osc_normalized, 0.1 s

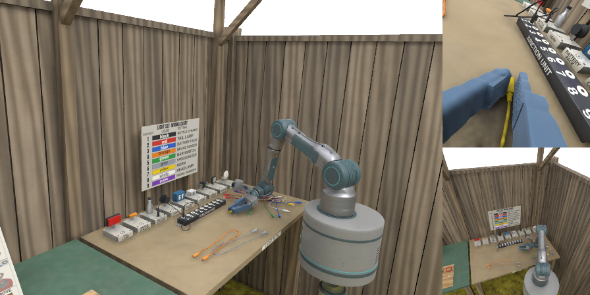R 582 -30 860, 46 81 -37, 89 -44 12, 10. Base. Camera -196 1503 1619, 48 -85 -23, -87 -50 5

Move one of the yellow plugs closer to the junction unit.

[-0.002, 0.003, 0.004, 0.000, 0.000, 0.000, 0.56, 0.000, 0.000, 0.000]
